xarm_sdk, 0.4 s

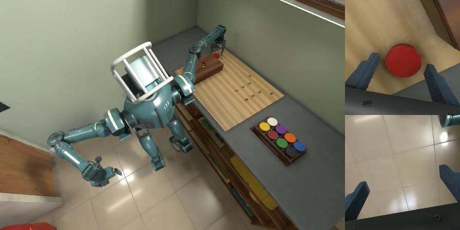R 230 -405 33, -1 -1 -100, 0 100 -1, 110. L -257 736 38, 0 1 -100, -71 -70 0, 72. Base. Camera 575 -91 947, -48 19 -86, 50 86 -10
right.set_servo_cartesian([230.1, -404.6, 32.9, -179.4, -0.5, -179.9])
right.set_gripper_position(850)
left.set_servo_cartesian([-256.8, 736.0, 37.7, -179.8, 0.3, -45.5])
left.set_gripper_position(556)
base.move(0.0, 0.0, 0.0)

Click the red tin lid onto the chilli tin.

right.set_servo_cartesian([230.2, -404.7, 32.8, -179.4, -0.5, -179.9])
left.set_servo_cartesian([-256.9, 735.8, 23.7, -179.8, 0.3, -45.5])
left.set_gripper_position(329)
base.move(-0.2, 0.0, 0.0)
